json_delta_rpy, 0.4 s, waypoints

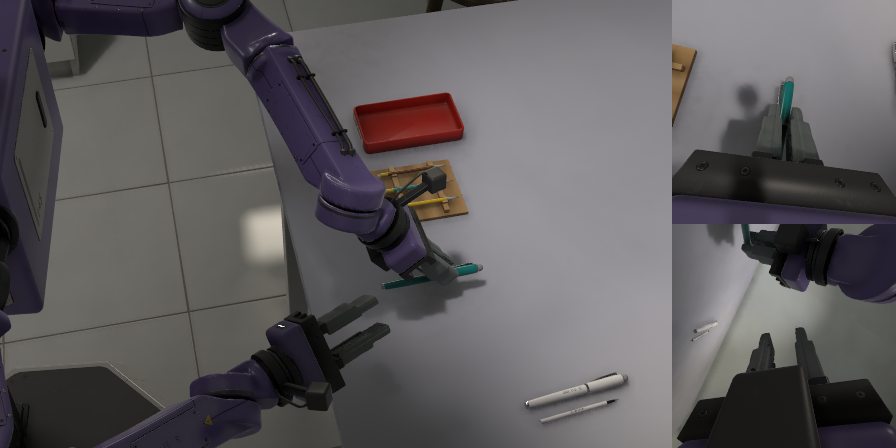R 525 -215 897, 85 53 0, -34 54 77, 28. L 641 -71 801, 62 5 -78, 16 -99 6, 12. Camera 423 -1019 1983, 5 66 -75, 100 -8 -1

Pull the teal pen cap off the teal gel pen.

{"right": {"position": {"x": 0.0, "y": -0.1, "z": -0.2}}, "left": {"position": {"x": -7.1, "y": -44.3, "z": 66.2}, "rotation": {"roll": -21.9, "pitch": -4.3, "yaw": 14.2}, "grip": 0.00}}
